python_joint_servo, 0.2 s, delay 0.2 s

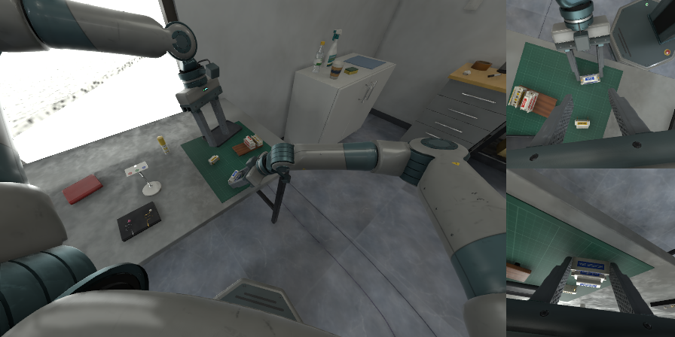R joints 80 15 -100 108 -121 44 -152, 531 173 21, 16 62 -77, -97 25 0, 65. L joints 127 47 -125 110 124 -68 124, 543 231 216, -7 -25 -97, -97 25 0, 62. Torso joints 628. Camera 132 19 569, 64 15 -75, 23 -97 0
right.servo_j([1.393, 0.268, -1.748, 1.893, -2.118, 0.770, -2.653])
right.gripper.move(0.065)
left.servo_j([2.215, 0.827, -2.177, 1.913, 2.159, -1.192, 2.162])
left.gripper.move(0.062)
torso.move(0.628)

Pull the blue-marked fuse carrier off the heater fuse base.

right.servo_j([1.459, 0.272, -1.716, 1.927, -2.048, 0.801, -2.646])
right.gripper.move(0.054)
left.servo_j([2.183, 0.797, -2.179, 1.947, 2.129, -1.134, 2.213])
